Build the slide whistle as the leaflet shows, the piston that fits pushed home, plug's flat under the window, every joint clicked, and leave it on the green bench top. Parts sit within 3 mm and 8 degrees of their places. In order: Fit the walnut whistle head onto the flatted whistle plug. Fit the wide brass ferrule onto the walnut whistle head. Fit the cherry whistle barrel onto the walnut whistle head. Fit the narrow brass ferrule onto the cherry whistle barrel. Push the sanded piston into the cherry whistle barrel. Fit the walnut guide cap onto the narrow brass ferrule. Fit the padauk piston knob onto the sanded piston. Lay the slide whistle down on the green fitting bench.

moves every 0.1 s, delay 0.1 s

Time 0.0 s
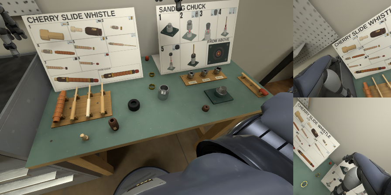C552 R517525366500600500456500590096t515488623i521606624m504606625r487607622l472604602e592493299 L405543336500600500544500410096t515512623i521394624m504394625r487393622l472396602e377532253

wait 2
Li501500500r500511501l500502501
Li502500500m501500500r500542494l502524507
Li502500500m502500500r502563467l506554496
Lr503550448l507561468
Ll505538455
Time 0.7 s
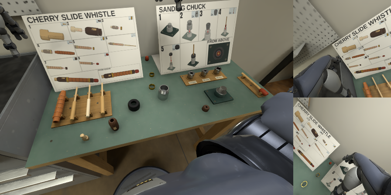C552 R517525366500600500456500590096t515488623i521606624m504606625r487607622l472604602e592493299 L405543336500600500544500410096t515512623i523395624m505394625r488438613l474424609e377532253

Ll501511465
Ll500500486
Lr500500495l501500495
Ll501499497
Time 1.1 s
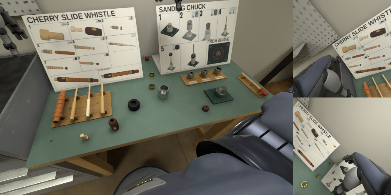C552 R517525366500600500456500590096t515488623i521606624m504606625r487607622l472604602e592493299 L405543336500600500544500410096t515512623i523394624m506394625r490460571l478462563e377532253

Ri501500500r500489501l500498501 Ll500499497
Ri502500500m501500500r500458494l502476507 Ll500499499
Ri502500500m502500500r502437467l506446496
Rm502500500r503450448l507439468
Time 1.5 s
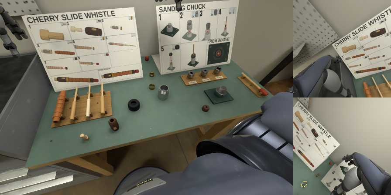C552 R517525366500600500456500590096t515488623i522605624m504606625r487589622l472597606e592493299 L405543336500600500544500410096t515512623i523394624m506394625r490460566l479461560e377532253

Rl505462455
Rl501489465
Rl500500486
Rr500501495l501500495
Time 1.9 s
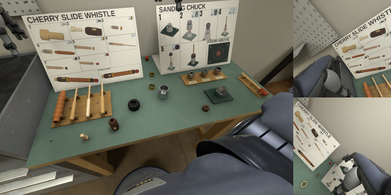C552 R517525366500600500456500590096t515488623i523606624m506606625r490540571l479538566e592493299 L405543336500600500544500410096t515512623i523394624m506394625r490460566l479461560e377532253

R500497500l501501497 L500497500
R500490500l500501497e500491500 L500490500e500491500
R500482500r500500499l500501499e500482500 L500482500e500482500
R500476499e500477500 L500476499e500477500
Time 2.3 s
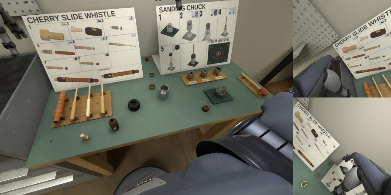C552 R517524366500600500456500590096t515488623i523606624m506606625r490541567l479539560e592493299 L405542336500600500544500410096t515512623i523394624m506394625r490460566l479461560e377532253

R500476499e500478500 L500476499e500477500
R500479500e500479500 L500479500e500479500
R500486500e501483500 L500486500e499484499
hold
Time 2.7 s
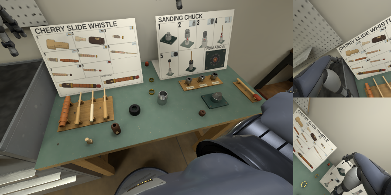C552 R517524366500600500456500590096t515488623i523606624m506606625r490540566l479539560e592493299 L405542336500600500544500410096t515512623i523394624m506394625r490460566l479461560e377532254

hold
hold
hold
hold
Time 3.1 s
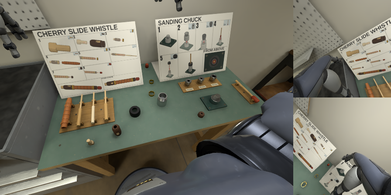C552 R517525366500600500456500590096t515488623i523606624m506606625r490540566l479539560e592493299 L405543336500600500544500410096t515512623i523394624m506394625r490460566l479461560e377532253

B500500502
R500500500 B500500509
B500500517
B500500516
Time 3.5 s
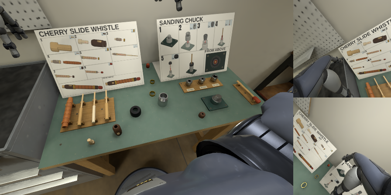C552 R517525366500600500456500590096t515488623i523606624m506606625r490540566l479539560e592493298 L405543336500600500544500410096t515512623i523394624m506394625r490460566l479461560e377532254

B496500508
B485500501
B470500499
B458500499
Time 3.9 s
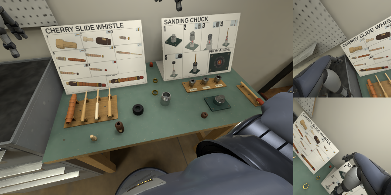C552 R517526366500600499456501590096t515488623i523606624m506606625r490540566l479539560e592493299 L405543336500600499544499410096t515512623i523394624m506394625r490460566l479461560e377532253

B456500500
B463500500
B478500500
B492500504
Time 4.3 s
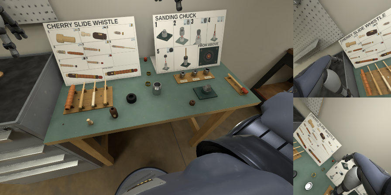C551 R517524366500600501456499590096t515488623i523606624m506606625r490540566l479539560e591493302 L405542336500600501544501410096t515512623i523394624m506394625r490460566l479461560e376532256

B500500518
B501500536
R497498498 L498499497 B501500552
R497497495 B500500560
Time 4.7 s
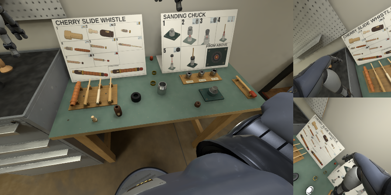C552 R517526366500600499456500590096t515488623i523606624m506606625r490540566l479539560e593493296 L405543336500600500544500410096t515512623i523394624m506394625r490460566l479461560e378532255

L498499497 B500500561
B500500554
B500500541
L502500501 B500500523
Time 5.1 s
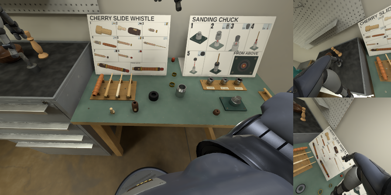C552 R516525366500600500456500590096t515488623i523606624m506606625r490540566l479539560e594493297 L405543335500600500544500410096t515512623i523394624m506394625r490460566l479461560e378532255

R502499499 L502499500
R503499499 L503499501
hold
hold
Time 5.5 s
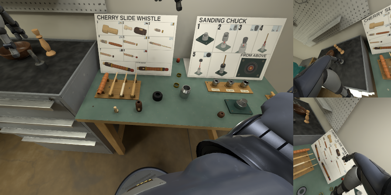C552 R517525366500600500456500590096t515488623i523606624m506606625r490540566l479539560e592493299 L405543336500600500544500410096t515512623i523394624m506394625r490460566l479461560e377532253

R499500500
L499500499
hold
hold
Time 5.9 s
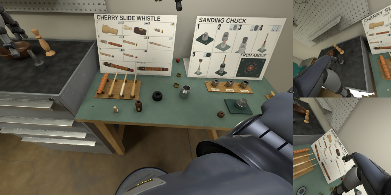C552 R517525366500600500456500590096t515488623i523606624m506606625r490540566l479539560e592493299 L405543336500600500544500410096t515512623i523394624m506394625r490460566l479461560e377532253

hold
R501500500
R505500500500501501500
R511499501500503503500e508502494
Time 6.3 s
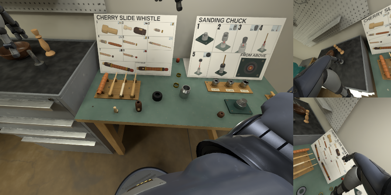C552 R517525366500600500456500590096t515488623i523606624m506606625r490540566l479539560e592493299 L405543336500600500544500410096t515512623i523394624m506394625r490460566l479461560e377532253

R516500501499504504500e511502490
R521500501499505505500e514505489
R525501501499506507500e517508487
R528502501498507508500e520510485
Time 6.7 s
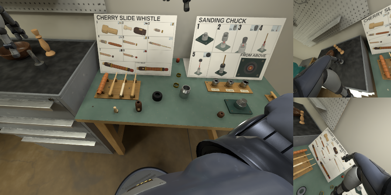C552 R524525367493600499463498593096t515488623i523606624m506606625r490540566l479539560e597495295 L405543336500600500544500410096t515512623i523394624m506394625r490460566l479461560e377532253

R530505500497508510500e522513484
R530508500497508512500e523516483
R529510499496508513500e524519484
R527513498495507514500e524523485
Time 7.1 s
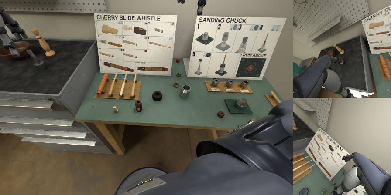C552 R536528367476597497474497596096t515488623i523606624m506606625r490540566l479539560e606500288 L405542336500600500544500410096t515512623i523394624m506394625r490460566l479461560e377532253

R523516497495506515500e523526486
R518519496494505516500e522529488
R512520495493504517500e520531491
R505521494493502518500e517533495
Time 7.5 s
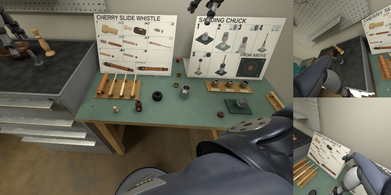C552 R545535365453588492483500599096t515488623i523606624m506606625r490540566l479539560e617512282 L405543336500600500544500410096t515512623i523394624m506394625r490460566l479461560e377532253

R497521494493501518500e514533498
R491521494492499517500e512534502
R485519493492498516500e508531506
R480516492492497515500e506529507
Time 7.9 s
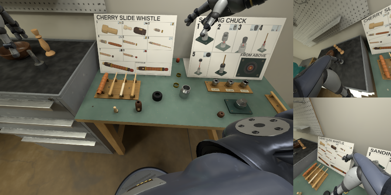C552 R542543362432571484483506598096t515488623i523606624m506606625r490540566l479539560e623527281 L405542336500600500544500410096t515512623i523394624m506394625r490460566l479461560e377532253

R477514491493496514500e503528510
R475511491493495513500e501525512
R474509490494495511500e499522513
R474507490494495510500e498516512
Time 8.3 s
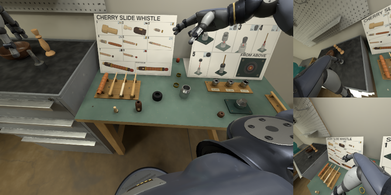C552 R531548358420553473475512596096t515488623i523606624m506606625r490540566l479539560e625538285 L405542336500600500544500410096t515512623i523394624m506394625r490460566l479461560e377532253

R475505490495495508500e497514513
R478503491496495506500e497512512
R482501491496496505500e497509510
R486501493497497504500e498506507
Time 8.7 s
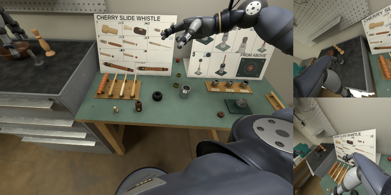C552 R521549353417542463466515593096t515488623i523606624m506606625r490540566l479539560e623545291 L405543336500600500544500410096t515512623i523394624m506394625r490460566l479461560e377532253

R489501494498498503500e498504506
R493501496499498502500
R497500498
hold
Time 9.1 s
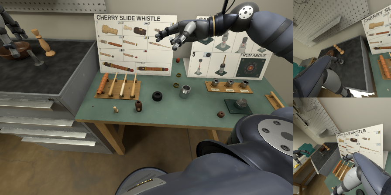C552 R517550351417538459463516591096t515488623i523606624m506606625r490540566l479539560e622547293 L405543336500600500544500410096t515512623i523394624m506394625r490460566l479461560e377532253

hold
Rt500505501i500492501m500495500 L506503499t500495501i500508501m500505500
Rt500512501i500485501m500488500 L515508498t500488501i500515501m500512500
Rt500512501i501486501m500488500 L527514497t500488501i501514501m500512500
Rt500513500i501489500m500488500 L538520495500501500500t500487500i501511500m500512500
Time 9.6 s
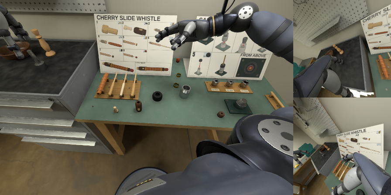C552 R517550351417538459463516591090t515493624i523597626m506601625r490540566l479539560e623547293 L408544335500600500544500410090t515507624i523403626m506399625r490460566l479461560e378533254

Rt500512500i500489500m500488500 L544523494t500488500i500511500m500512500
Rt500513500i500489500m500488500 L546524494t500487500i500510500m500512500
Rt500506500i500496500m500490500 L547524494t500494500i500504500m500505500
Rt500504500i500497500m500495500 L547524494500501500500t500496500i500502500m500505500e515504520
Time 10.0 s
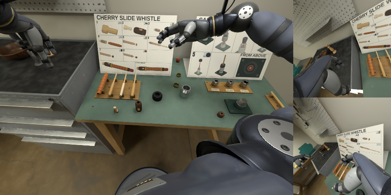C552 R517550351417538460463516591058t515509624i524582626m506585625r490540566l479539560e622547293 L426554333500600500543500410059t515491624i524418626m506415625r490460566l479461560e381536260

Rt500503500m500497500 L546525494i500502500m500501500l500500499e517501520
Rt500503500i500496500r500500499l500500499 L546524494t500494499i500504499m500504499r500499498l500500498e518493518
Ri500499500r500499500 L547524494499501499500t500499500i500501500m500501500r500499500l500500499e522493520
Rt500503500i500498500m500497500r500500499 L547524494t500495500i500502500m500504500r500500499
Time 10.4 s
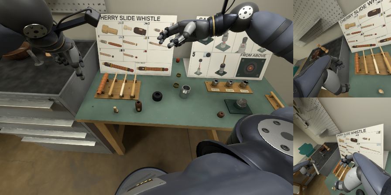C552 R517550351417538460463516591049t515514624i524578626m506579625r490540566l479539560e622547293 L446564330499600501542501409050t515486624i524422625m506419625r490460566l479461559e388536268

Rt500501500i500501500m500499500r500500501 L547524494500501500500t500502500i500498500m501500500r500500501l500500501e527498523
Rl500500501 L546524494e530491521
Rt500499500m500501500 L546524494500501500500m500499500e531497521
L546524493e535503522
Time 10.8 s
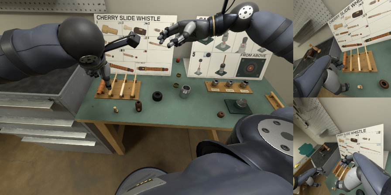C552 R517550351417538460463516591046t515516624i524578626m506577625r490540566l479539559e622547293 L466575327500600500541500409049t515485624i524421625m507421625r490460566l479461559e400534278

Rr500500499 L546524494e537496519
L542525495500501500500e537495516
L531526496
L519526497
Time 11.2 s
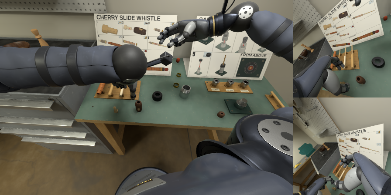C552 R517550351417538460463516591048t515515624i524578626m506578625r490540566l479539560e622547293 L485586325499600500540500408050t515486624i524420625m506421625r490460566l479461559e416533286

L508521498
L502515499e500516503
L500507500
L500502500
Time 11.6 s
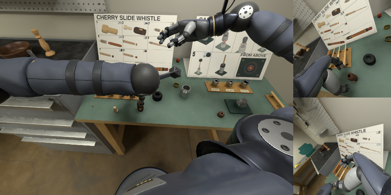C552 R517550351417538460463516591048t515515624i524578626m506578625r490540566l479539560e622547293 L491595324500600500540500408050t515486624i524420625m506421625r490460566l479461559e421539289

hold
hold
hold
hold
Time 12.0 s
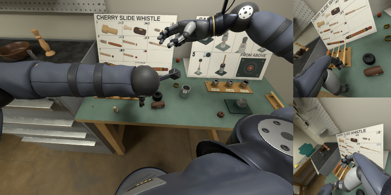C552 R517550351417538460463516591048t515515624i524578626m506578625r490540566l479539560e622547293 L491595324500600500540500408050t515486624i524420625m506421625r490460566l479461559e421540289

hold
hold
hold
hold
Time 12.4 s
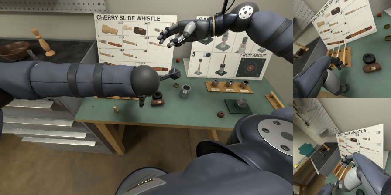C552 R517550351417538460463516591048t515515624i524578626m506578625r490540566l479539560e622547293 L491595324500600500540500408050t515486624i524420625m506421625r490460566l479461559e421540289

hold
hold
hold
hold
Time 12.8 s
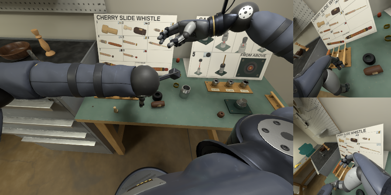C552 R517550351417538460463516591048t515515624i524578626m506578625r490540566l479539560e622547293 L491595324500600500540500408050t515486624i524420625m506421625r490460566l479461559e421540289

L500501500501501498500t500496500i500503500m500503500
L501502501502502495500t500495500i500505500m500505500
L503504501503504491500t500495500
L504505502504505487500t500496500i500505500m500505500
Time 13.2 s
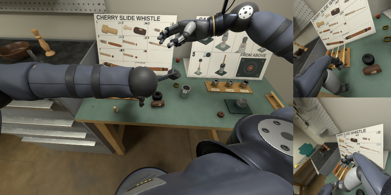C552 R517550351417538460463516591048t515515624i524578626m506578625r490540566l479539560e622547293 L491596324503600501538500408045t515483624i524423625m506423625r490460566l479461559e419541288

L504507503504506485500t500497500
L504507503504506484500i500501500m500501500
L505507503505506484500i500501500m500501500
L505507503505507484500t500498500i500501500m500501500
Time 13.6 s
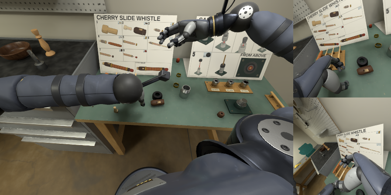C552 R517550351417538460463516591048t515515624i524578626m506578625r490540566l479539560e622547293 L494598325524597505530498405037t515479624i524428625m506428625r490460566l479461559e410549285

L505508503505507483500t500494499i500504499m500504499r500500498l500500498
L505508503505506483500t500499500i500501500m500501500r499500500l501500500e478525484
L505509503505506484500i500499500m500499500l500500501
L506509503504506485500i500498501r500500501
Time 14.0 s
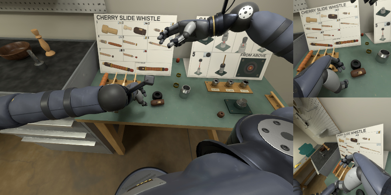C552 R517550351417538460463516591048t515515624i524578626m506578625r490540566l479539560e622547293 L497601327548588508520498402030t515476624i524430625m506430625r490460565l479461558e400559279

L508511503503504490500
L509511502502502495500
L507508501
hold
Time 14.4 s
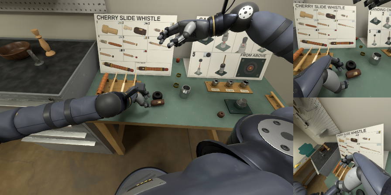C552 R517550351417538460463516591048t515515624i524578626m506578625r490540566l479539560e623547293 L501606328561579509514500401034t515478624i524428626m506428625r490460566l478461560e398569276

hold
hold
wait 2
L502506503500501500500
L504512505
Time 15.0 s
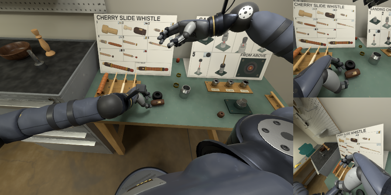C552 R517550351417538460463516591048t515515624i524578626m506578625r490540566l479539560e622547293 L502606328561579509514500401034t515478624i524428626m506428625r490460566l478461560e398570276

L505514504500501500500
L505512503
L504508501
L502505499
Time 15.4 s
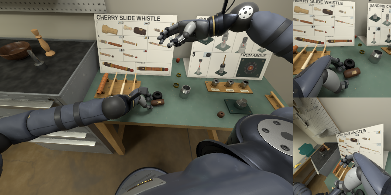C552 R517550351417538460463516591048t515515624i524578626m506578625r490540566l479539560e622547293 L504611330561579508512500401034t515478624i524428626m506428625r490460566l478461560e400573276

L502502497e500498501
L502501495e500498501
L502501495m500500501
L502501495
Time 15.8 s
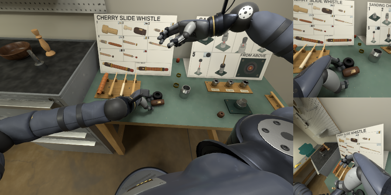C552 R517550351417538460463516591048t515515624i524578626m506578625r490540566l479539560e622547293 L505612329561579508512501401035t515478624i524428626m506428625r490460566l478461560e401573276

hold
hold
hold
Lm500502500
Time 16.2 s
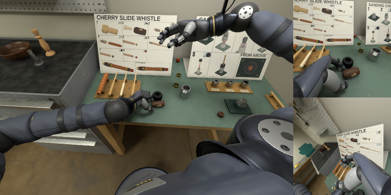C552 R517550351417538460463516591048t515515624i524578626m506578625r490540566l479539560e622547293 L505612328561579508512501401035t515478624i524428626m507427625r490460566l478461560e401574276

hold
hold
L503502498m499502500
L506503497
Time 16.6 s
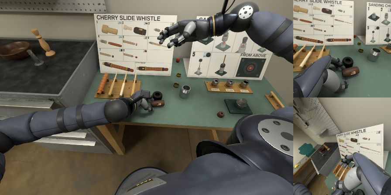C552 R517550351417538460463516591048t515515624i524578626m506578625r490540566l479539560e622547293 L505612328561579508512501401035t515478624i524428626m507427625r490460566l478461560e401574276

L508503497
L508503498
L506503499
L505503499
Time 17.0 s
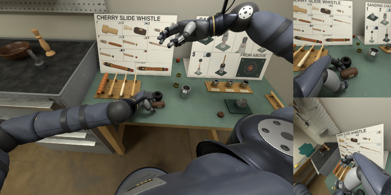C552 R517550351417538460463516591048t515515624i524578626m506578625r490540566l479539560e622547294 L507612328561579509513501401034t515478624i524428626m506429625r490460566l478461560e403575277

hold
Lm500499502
Lm500498502
hold
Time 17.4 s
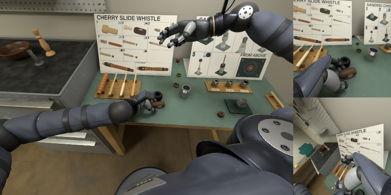C552 R517550351417538460463516591048t515515624i524578626m506578625r490540566l479539560e622547294 L508612328561579509513501401034t515478624i524428626m506430624r490460566l478461560e404575278

hold
Lm499497502
Lt500496501i500506500m500504501
hold
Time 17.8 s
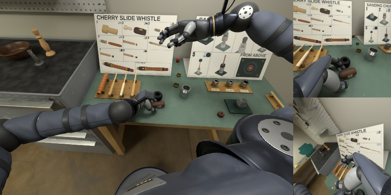C552 R517550351417538460463516591048t515515624i524578626m506578625r490540566l479539560e622547294 L508612328561579509513501401034t515478624i524428626m506430625r490460566l478461560e404575278

Lt500496500i500506500m500505500
Li500502499m500502499
Lt500494498i499504499m499503499r500500499l501500499
Lt501489498i499505499m499505499r500500497l501500497
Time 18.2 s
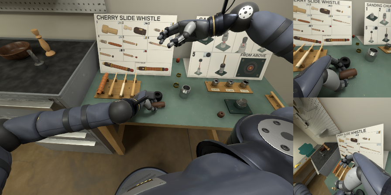C552 R517550351417538460463516591048t515515624i524578626m506578625r490540566l479539560e622547293 L508612328561579509513501401026t515474624i524434625m507433625r490460566l478461560e404575278

Lt501488498i499506499m499506499
Lt501490498i499507498r500500497l501500497
Li499509498m499506499r500500497l501500497
hold
